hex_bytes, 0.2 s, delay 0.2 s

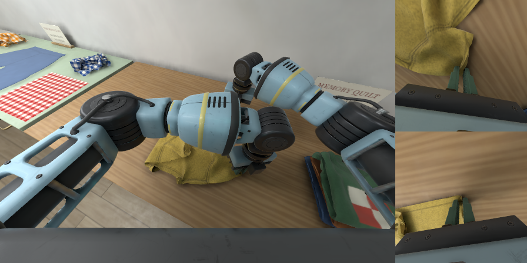R 164 415 456, -1 99 11, 92 5 -39, 11. L 138 416 167, -5 100 -1, 98 5 20, 11. Base. Head 0 52. Camera 1229, 0 79 62, 100 0 0

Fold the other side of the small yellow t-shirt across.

7FC7E480080680A800F8E7F67D88017F8802800F76800800800800800
